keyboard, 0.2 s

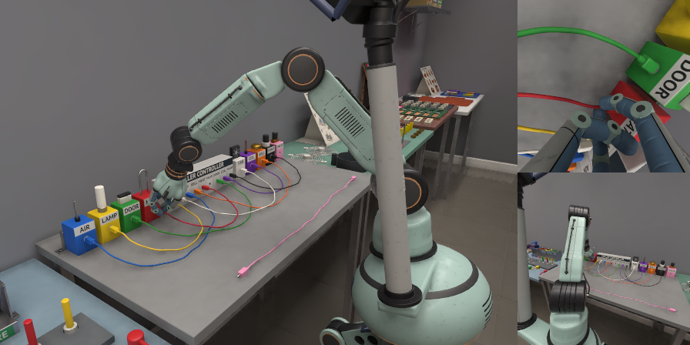R -283 491 1017, -39 88 27, -73 -47 50, 14, tips 0 28 100, 6 -2 143, -11 -1 146. Base. Camera 1354, 0 34 94, 100 -1 0

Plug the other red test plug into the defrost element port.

> a5 w3 x14
